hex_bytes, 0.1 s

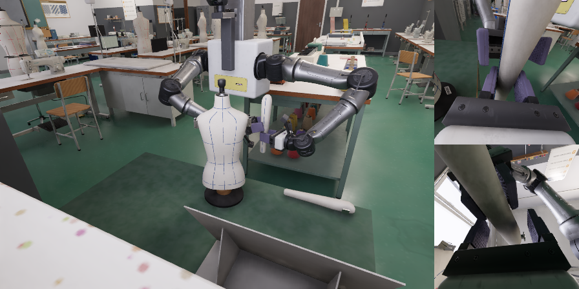R 186 403 961, 84 -31 -43, 46 0 89, 72. L 194 453 948, -74 6 67, 67 1 74, 34. Base. Camera 647, -1 46 89, 100 3 0

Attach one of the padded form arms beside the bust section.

8008008008008008003B1800800800800800800FF4800800800
